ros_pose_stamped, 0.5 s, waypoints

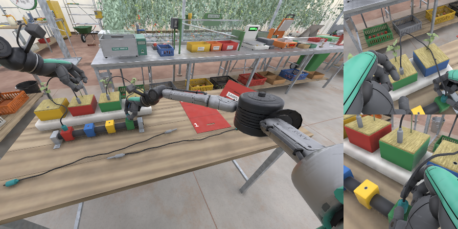R 630 41 941, -13 54 -83, 96 27 2, 8, tips 18 31 105, 18 63 107, 7 45 63, -10 43 56, -22 42 51. L 638 161 1112, -5 -50 -86, -99 10 0, 17, tips 17 -24 106, 17 -69 108, 6 -43 74, -10 -40 66, -21 -39 59. Base. Head -16 35. Camera 121 -25 1350, 74 -23 -64, -28 -96 2
right_pose: {position: {x: 0.6304, y: 0.0414, z: 0.9412}, orientation: {x: -0.577, y: -0.763, z: -0.183, w: 0.224}}
right_gripper: {position: 0.0079}
right_thumb: {thumb_x: 0.0184, thumb_y: 0.0309, thumb_z: 0.1051}
right_index: {index_x: 0.0179, index_y: 0.0628, index_z: 0.1071}
right_middle: {middle_x: 0.0065, middle_y: 0.0448, middle_z: 0.0630}
right_ring: {ring_x: -0.0099, ring_y: 0.0431, ring_z: 0.0562}
right_little: {little_x: -0.0218, little_y: 0.0416, little_z: 0.0507}
left_pose: {position: {x: 0.6381, y: 0.1605, z: 1.1124}, orientation: {x: 0.647, y: -0.716, z: 0.176, w: 0.193}}
left_gripper: {position: 0.0171}
left_thumb: {thumb_x: 0.0171, thumb_y: -0.0243, thumb_z: 0.1065}
left_index: {index_x: 0.0169, index_y: -0.0695, index_z: 0.1076}
left_middle: {middle_x: 0.0063, middle_y: -0.0435, middle_z: 0.0744}
left_ring: {ring_x: -0.0098, ring_y: -0.0401, ring_z: 0.0662}
left_little: {little_x: -0.0211, little_y: -0.0389, little_z: 0.0595}
base: {forward: 0.0000, left: 0.0000, turn_left: 0.000}
head: {pan: -0.283, tilt: 0.612}

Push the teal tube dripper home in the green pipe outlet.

right_pose: {position: {x: 0.6329, y: 0.0354, z: 0.9522}, orientation: {x: -0.606, y: -0.789, z: -0.063, w: 0.080}}
right_gripper: {position: 0.0134}
right_thumb: {thumb_x: 0.0179, thumb_y: 0.0268, thumb_z: 0.1065}
right_index: {index_x: 0.0172, index_y: 0.0670, index_z: 0.1072}
right_middle: {middle_x: 0.0066, middle_y: 0.0437, middle_z: 0.0739}
right_ring: {ring_x: -0.0098, ring_y: 0.0392, ring_z: 0.0637}
right_little: {little_x: -0.0210, little_y: 0.0395, little_z: 0.0586}
left_pose: {position: {x: 0.6378, y: 0.1603, z: 1.1119}, orientation: {x: 0.647, y: -0.716, z: 0.177, w: 0.193}}
left_thumb: {thumb_x: 0.0168, thumb_y: -0.0243, thumb_z: 0.1063}
left_index: {index_x: 0.0167, index_y: -0.0692, index_z: 0.1075}
left_middle: {middle_x: 0.0063, middle_y: -0.0437, middle_z: 0.0745}
left_ring: {ring_x: -0.0099, ring_y: -0.0404, ring_z: 0.0655}
left_little: {little_x: -0.0208, little_y: -0.0388, little_z: 0.0595}
